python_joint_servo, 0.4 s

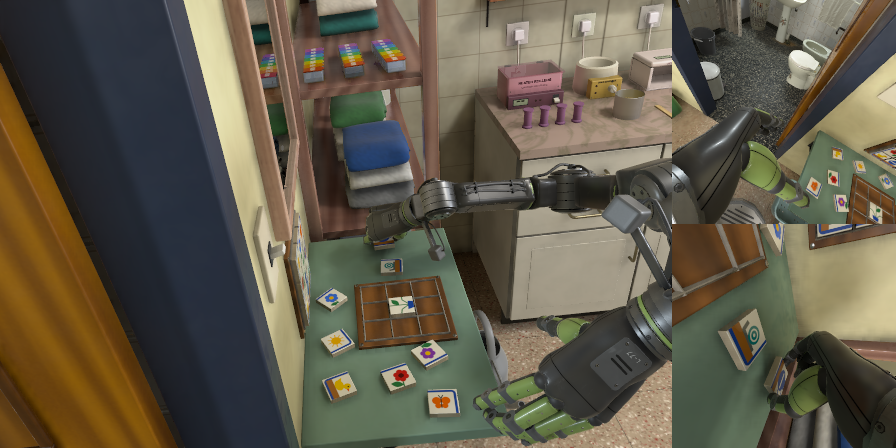R joints -8 61 13 105 21 -68 0, 430 -601 22, -3 -66 -75, 100 -4 0, 27, tips 15 17 124, 15 75 126, 6 44 69, -10 40 61, -21 39 56. L joints 108 39 -71 135 76 -93 155, 389 38 285, 29 -69 -66, -77 -58 27, 96, tips 15 12 123, 21 -106 124, 4 -106 125, -13 -107 122, -28 -104 102. Torso joints 396. Base. Camera 574 415 738, -3 -84 -54, -99 12 -12
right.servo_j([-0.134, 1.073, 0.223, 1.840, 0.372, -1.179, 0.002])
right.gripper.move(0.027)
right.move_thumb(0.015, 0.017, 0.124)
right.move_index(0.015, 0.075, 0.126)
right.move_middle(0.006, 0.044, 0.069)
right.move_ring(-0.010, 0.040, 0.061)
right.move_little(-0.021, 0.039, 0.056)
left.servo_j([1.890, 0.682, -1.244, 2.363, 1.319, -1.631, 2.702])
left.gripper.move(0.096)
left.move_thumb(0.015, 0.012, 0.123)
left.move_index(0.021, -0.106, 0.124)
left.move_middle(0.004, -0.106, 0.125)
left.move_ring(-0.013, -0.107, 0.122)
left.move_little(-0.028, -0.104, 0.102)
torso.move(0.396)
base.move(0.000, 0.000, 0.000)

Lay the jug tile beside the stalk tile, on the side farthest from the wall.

right.servo_j([-0.229, 1.114, 0.362, 1.946, 0.496, -1.189, -0.095])
right.gripper.move(0.012)
right.move_thumb(0.016, 0.027, 0.123)
right.move_index(0.016, 0.064, 0.124)
right.move_middle(0.006, 0.044, 0.064)
right.move_ring(-0.010, 0.041, 0.057)
right.move_little(-0.021, 0.040, 0.052)
left.servo_j([1.890, 0.683, -1.243, 2.364, 1.319, -1.632, 2.703])
